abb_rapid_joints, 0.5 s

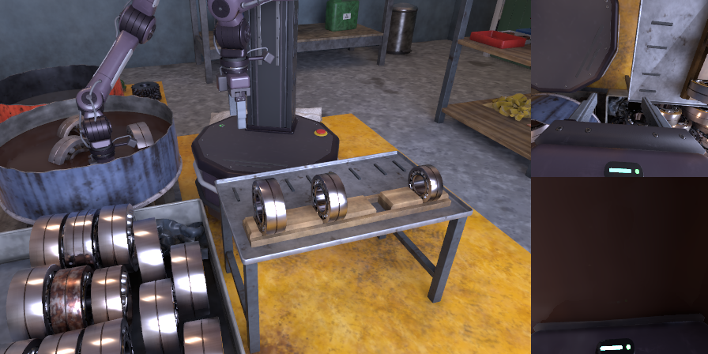R joints -4 31 -6 55 -41 -39 84, 320 -423 205, 0 0 -100, 72 69 0, 29. L joints 80 10 -110 106 -72 -16 123, 315 -6 476, 0 0 -100, 88 47 0, 80. Torso joints 404. Base. Camera 1224 265 872, -83 -18 -52, -21 98 -1
T_ROB_R: MoveAbsJ [-3.9,31.3,-5.9,55.3,-41.2,-39.4,84.4], vmax, fine, tool0;
T_ROB_R: g_MoveTo 29.2;
T_ROB_L: MoveAbsJ [79.6,10.2,-109.9,106.0,-72.0,-15.8,123.5], vmax, fine, tool0;
T_ROB_L: g_MoveTo 80.1;
Set_torso [403.9];
Set_base [0.0,0.0,0.0];

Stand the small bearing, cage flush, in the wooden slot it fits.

T_ROB_R: MoveAbsJ [2.8,40.6,-30.3,54.0,-40.7,-26.6,39.7], vmax, fine, tool0;
T_ROB_R: g_MoveTo 59.6;
T_ROB_L: MoveAbsJ [79.7,10.1,-109.8,106.0,-72.1,-15.7,123.5], vmax, fine, tool0;
Set_torso [402.9];
Set_base [0.0,0.1,0.0];
